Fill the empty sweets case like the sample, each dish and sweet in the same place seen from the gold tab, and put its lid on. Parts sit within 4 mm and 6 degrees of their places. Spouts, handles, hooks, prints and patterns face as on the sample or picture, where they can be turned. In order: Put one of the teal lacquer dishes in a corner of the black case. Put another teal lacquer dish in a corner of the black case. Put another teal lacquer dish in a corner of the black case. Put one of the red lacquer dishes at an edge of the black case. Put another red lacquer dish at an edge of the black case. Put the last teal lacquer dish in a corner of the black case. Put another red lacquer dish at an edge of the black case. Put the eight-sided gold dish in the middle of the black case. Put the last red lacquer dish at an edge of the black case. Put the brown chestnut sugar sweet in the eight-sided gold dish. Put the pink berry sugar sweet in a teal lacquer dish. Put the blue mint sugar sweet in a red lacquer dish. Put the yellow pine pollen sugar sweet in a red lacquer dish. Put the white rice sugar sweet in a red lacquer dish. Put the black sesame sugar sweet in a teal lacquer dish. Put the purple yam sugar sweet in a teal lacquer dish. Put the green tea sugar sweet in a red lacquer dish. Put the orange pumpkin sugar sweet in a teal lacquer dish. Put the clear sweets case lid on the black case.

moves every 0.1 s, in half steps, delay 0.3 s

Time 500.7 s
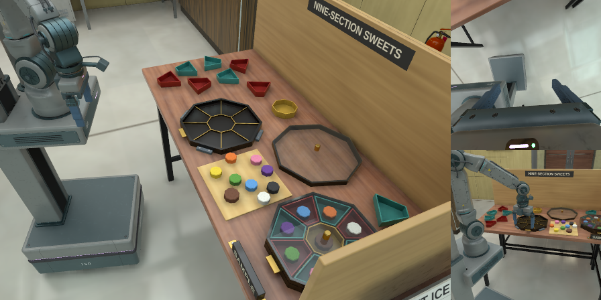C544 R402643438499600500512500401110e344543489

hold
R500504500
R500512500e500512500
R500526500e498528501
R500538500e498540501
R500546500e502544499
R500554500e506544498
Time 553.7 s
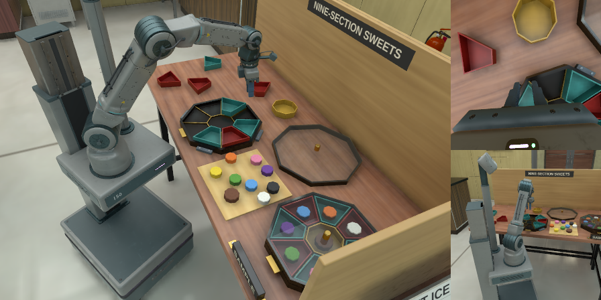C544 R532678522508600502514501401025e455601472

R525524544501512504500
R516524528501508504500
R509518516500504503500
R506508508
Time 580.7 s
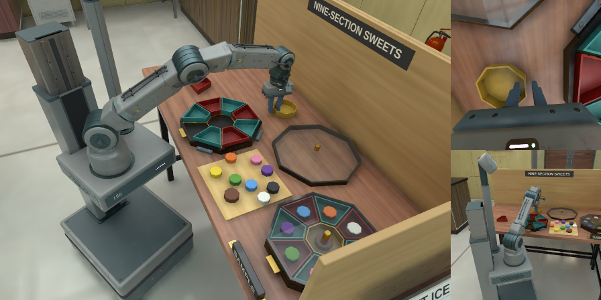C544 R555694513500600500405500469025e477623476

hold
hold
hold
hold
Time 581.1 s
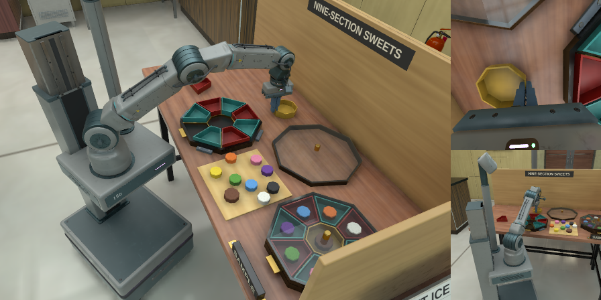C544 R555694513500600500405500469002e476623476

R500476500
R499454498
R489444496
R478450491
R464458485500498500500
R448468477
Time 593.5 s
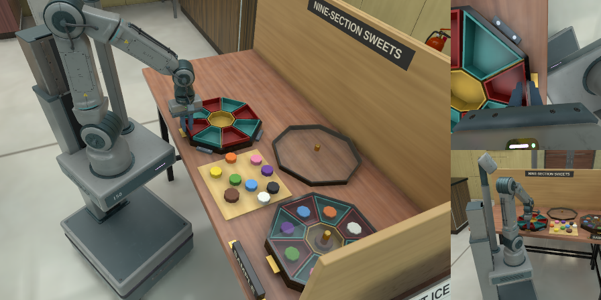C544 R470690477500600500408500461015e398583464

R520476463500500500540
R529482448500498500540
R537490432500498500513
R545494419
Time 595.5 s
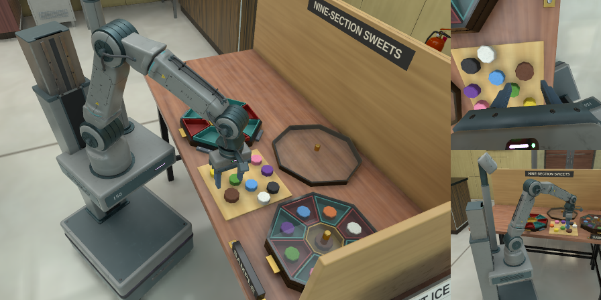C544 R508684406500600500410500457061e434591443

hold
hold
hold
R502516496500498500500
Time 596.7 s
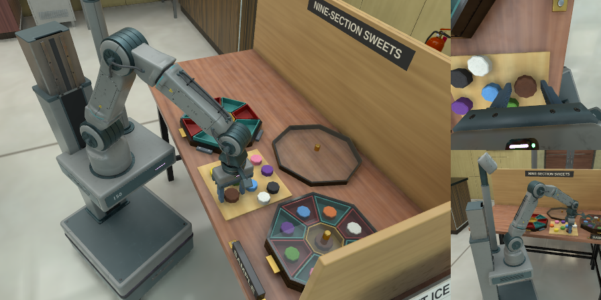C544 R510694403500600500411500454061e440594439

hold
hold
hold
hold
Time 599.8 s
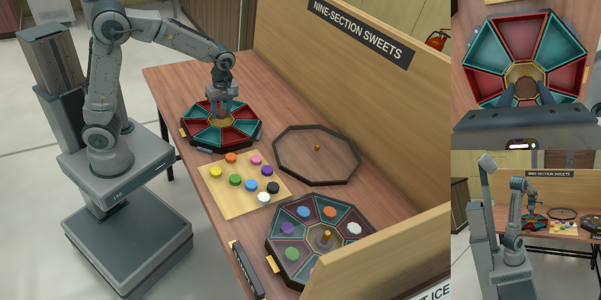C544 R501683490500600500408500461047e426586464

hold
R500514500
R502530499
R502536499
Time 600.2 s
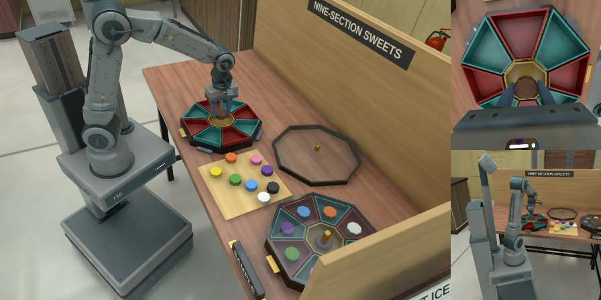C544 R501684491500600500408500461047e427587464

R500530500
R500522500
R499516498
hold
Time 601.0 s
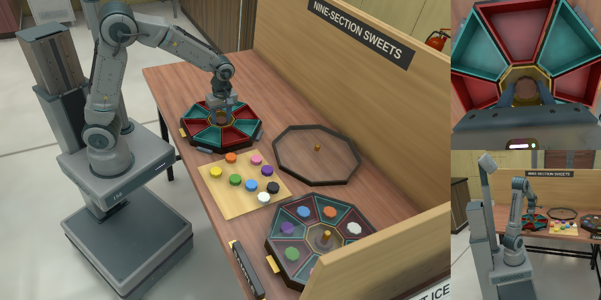C544 R501692490500600500408500461047e431588465

hold
hold
hold
R500496500
R500474500
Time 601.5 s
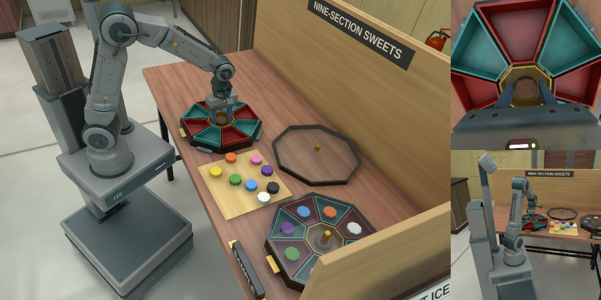C544 R502692491500600500408500461051e431588465

R500452497500498500500
R503450490500496500500
R511460482500494500503
R522470466498490501500
R531476452500486500500
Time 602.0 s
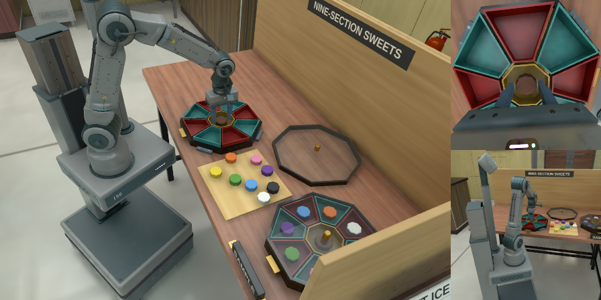C544 R502689491500600500408500461051e428587464

R541484437500484500500
R546490428500482500500
R552496419500482500500
R554500415500484500500
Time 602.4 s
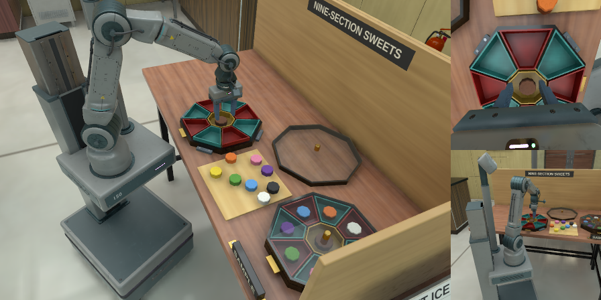C544 R506680484500600500411500454054e428587463

R554500412498484501500
R554500415499482498500
R552506419499482498500
R547512425499484498500
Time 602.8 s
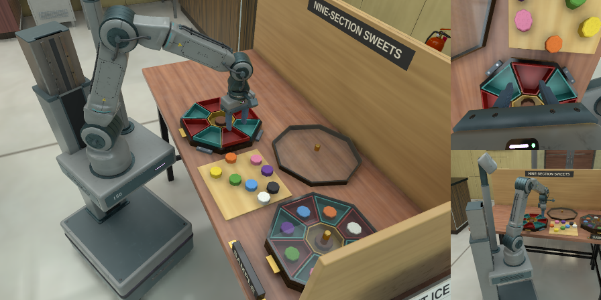C544 R516679467500600500418500443054e434589458

R541520437500484500500
R530522450500486500500
R520524467499488498500
R511522482499492498500
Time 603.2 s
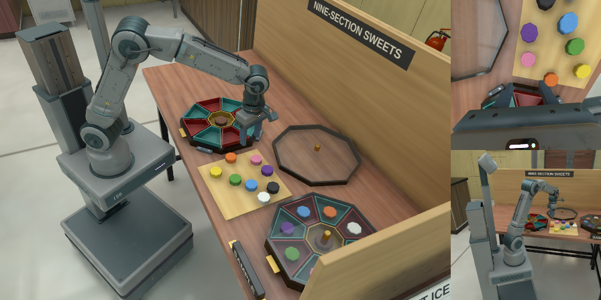C544 R527680450500600500426500433054e444594452

R507512490
R505504494
hold
hold
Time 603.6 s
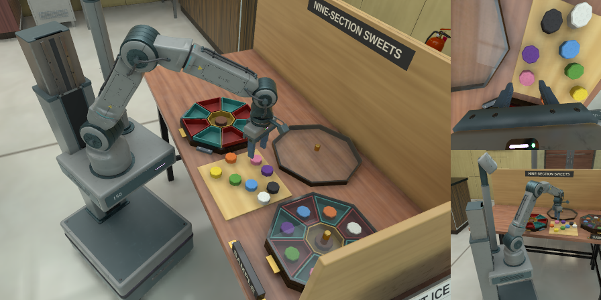C544 R532685442500600500432500427054e449597448

R499520498500496500500
R498538497500494500500
R498540497500494500500
R497528500
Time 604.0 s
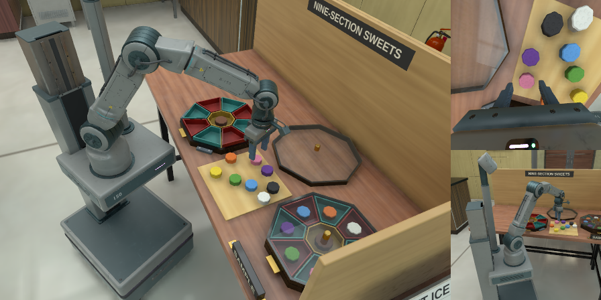C544 R532686442500600500432500427054e450598448

R500518500
R500512500
R500506500
hold
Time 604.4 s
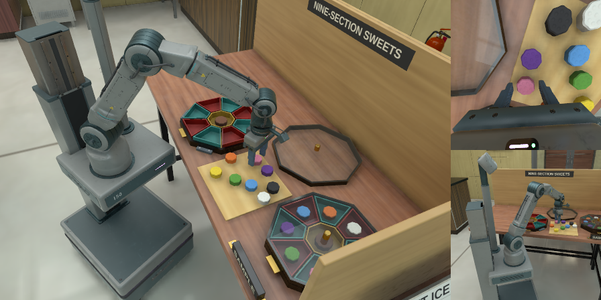C544 R532693441500600500435500424054e451599447

hold
R500500500500500500484
hold
hold
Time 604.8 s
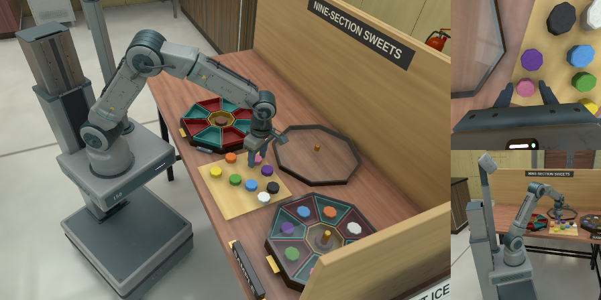C544 R532694441500600500435500424054e452599447

hold
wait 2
R499476498
R497454500
R490446507500496500500
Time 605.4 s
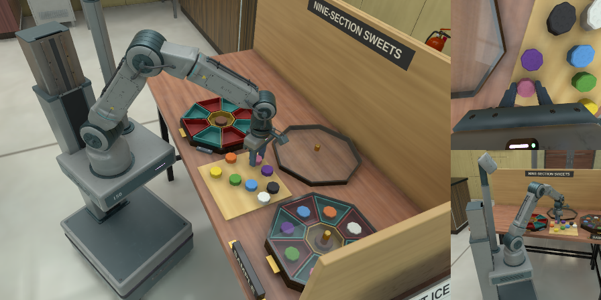C544 R532694441500600500435500424039e452599447

R482454513500494500500
R467462522500490500500
R450472530500486500500
R436482541500484500500
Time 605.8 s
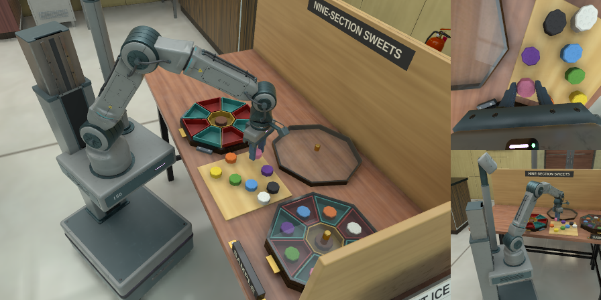C544 R531686442500600500436500423039e449597448

R426488548500484500500
R418492554500484500500
R415498556500484500500
R416502555501484502500
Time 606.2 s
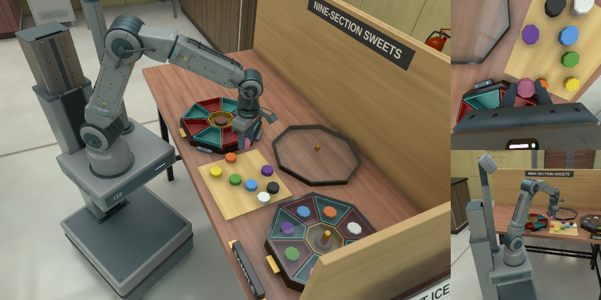C544 R520681449500600500444500417039e439592451

R424504549501484502500
R437506539501486502500
R450508533500488500500
R467508522500490500500
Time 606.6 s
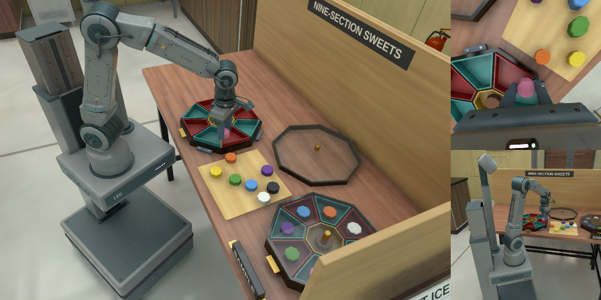C544 R502681461500600500454500411039e424586457

R480506513500492500500
R491506504
R497506502
R500504500
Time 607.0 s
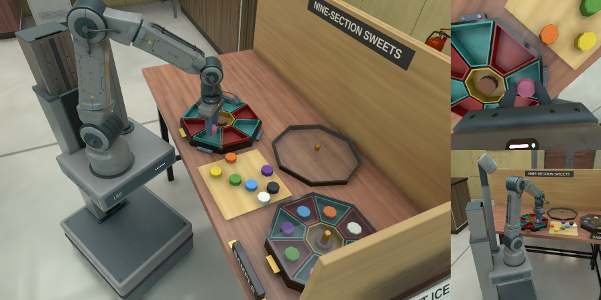C544 R493682467501600500462500408039e415584460

hold
hold
hold
R501518502
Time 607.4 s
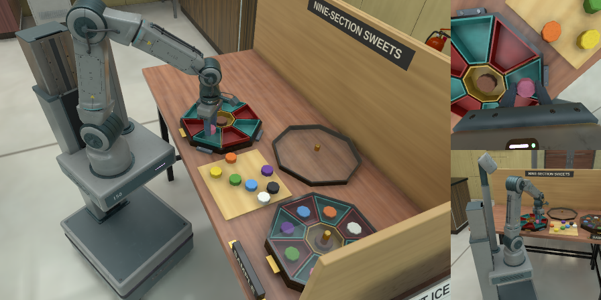C544 R492683467501600500463500407039e414584460

R501534502
R503538500
R500530500
R500524500
R500516500
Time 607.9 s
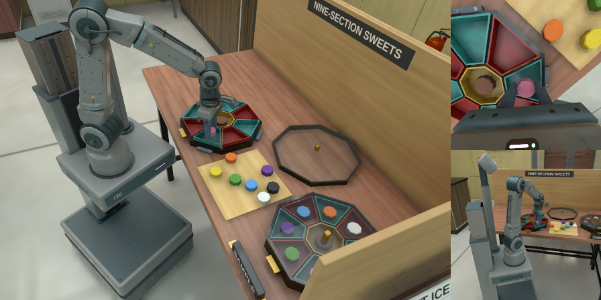C544 R492687467500600500463500407039e416584460

R500508500
hold
hold
hold
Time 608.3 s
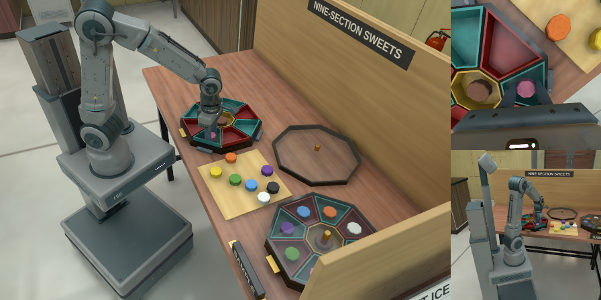C544 R492692467500600500463500407039e419585459

R500500500500500500505
hold
hold
hold
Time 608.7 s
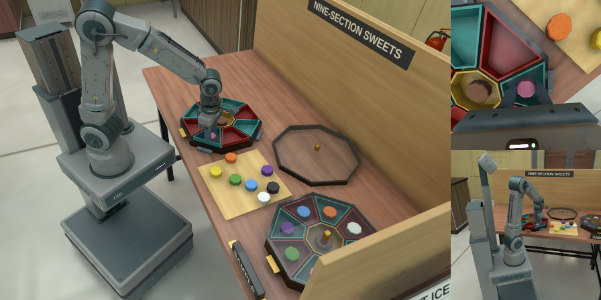C544 R492692468500600500463500407040e419585459

R500486500
R500462500
R502448493500498500500
R508452484500496500500
R518464471500492500509
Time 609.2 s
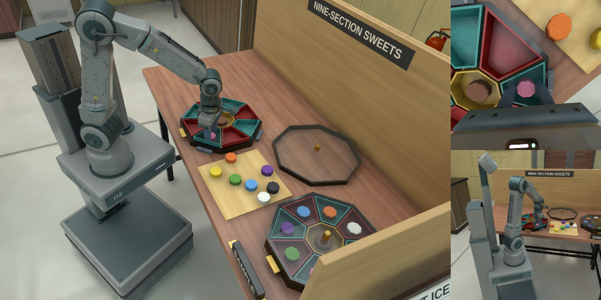C544 R492692468500600500463500407044e419585459

R528472457500486500500
R539480438500484500500
R547488422500482500500
R553494410500482500500
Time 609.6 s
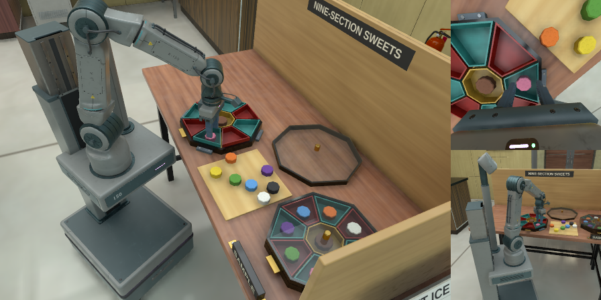C544 R494682464501600500466500406046e415584459

R556498408500482500500
R559500406498482501500
R558500404498482501500
R557504405499484498500
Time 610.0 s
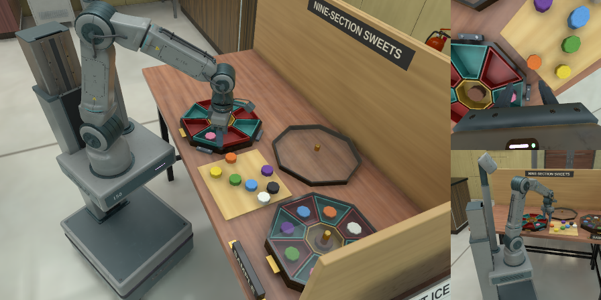C544 R504679449500600500478500402053e423586455

R554510412499484498500
R548516424500482500500
R538522437500482500500
R528524454499486498500
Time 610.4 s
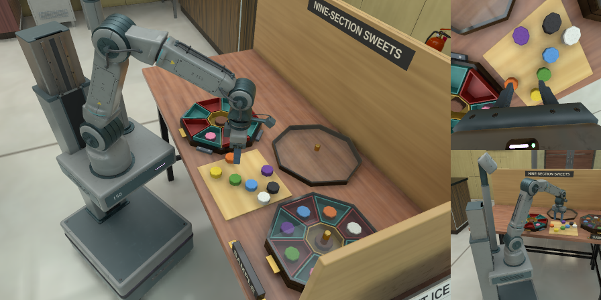C544 R516679429500600500491500400053e435591446

R517524472499492498500
R511518484499496498500
R506510491
R504502495
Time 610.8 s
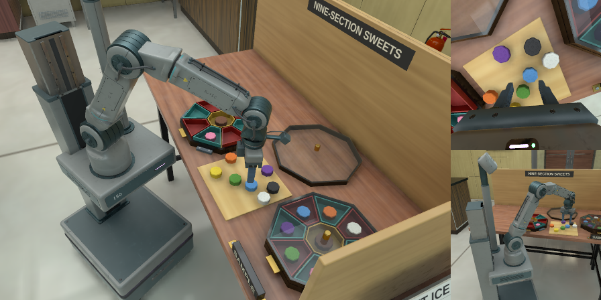C544 R524683415499600500503500400053e444597438

R500500497500500500500
hold
hold
hold
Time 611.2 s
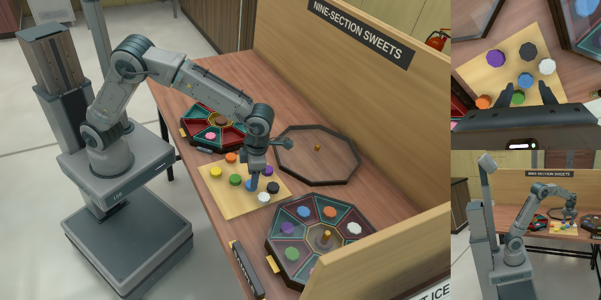C544 R526686413500600500505500400053e446598437

R498518504
R496534505
R497538502500502500500
R498528501
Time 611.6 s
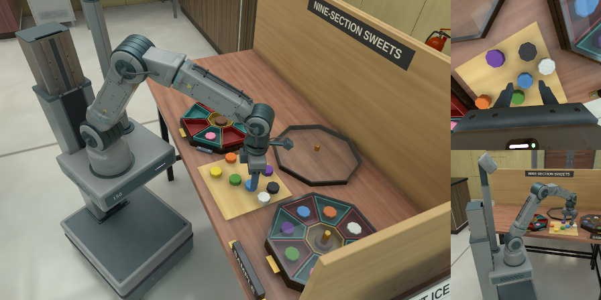C544 R526686413500600500505500400053e446598436

R500518500
R500512500
hold
hold
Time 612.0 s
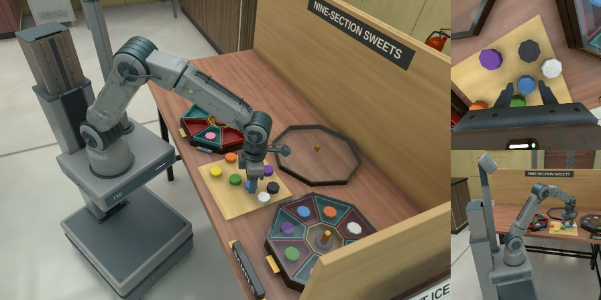C544 R525693414500600500504500400053e447599436

hold
R500500500500500500486
hold
hold
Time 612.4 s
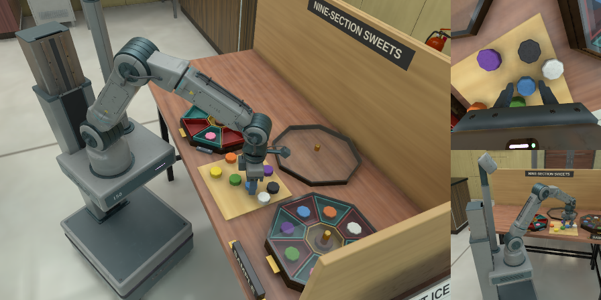C544 R525694414500600500504500400053e448600436

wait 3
R500476500
R498454501
R496446511500498500500
R491456522500496500500
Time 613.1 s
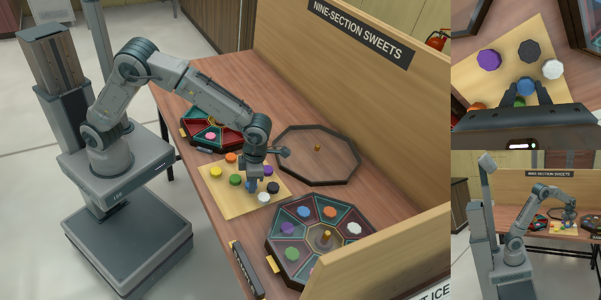C544 R525694414500600500504500400039e448600436

R487466540500494500500
R480474557500492500500
R476482575500490500500
R470488587500490500500
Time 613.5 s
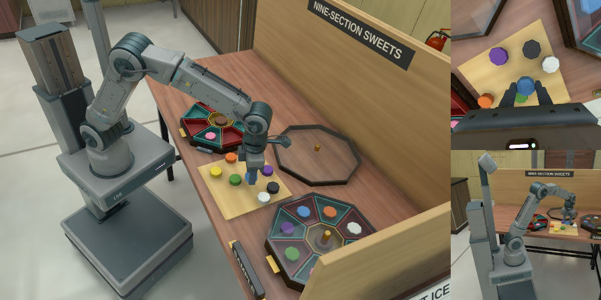C544 R524685416500600500505500400039e444597438

R466494595501492502500
R465498601501492502500
R467500602500490500500
R465500604500490500500
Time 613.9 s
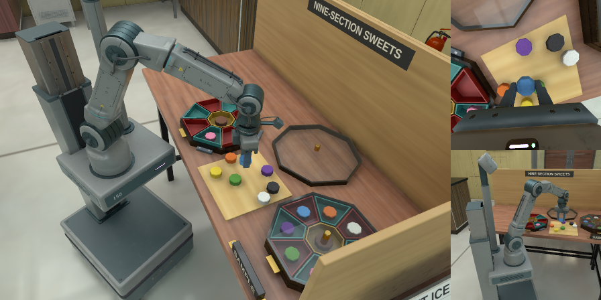C544 R520681430500600500512500401039e438592445

R464500602500490500500
R464500602501490502500
R464498602501490502500
R465498601500492500500
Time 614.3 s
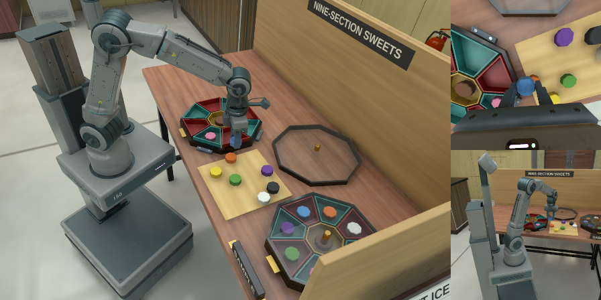C544 R512680452500600500519499402039e431588452

R465500601500492500500
R467500602503490500500
R465500604503490500500
R465500601500490500500
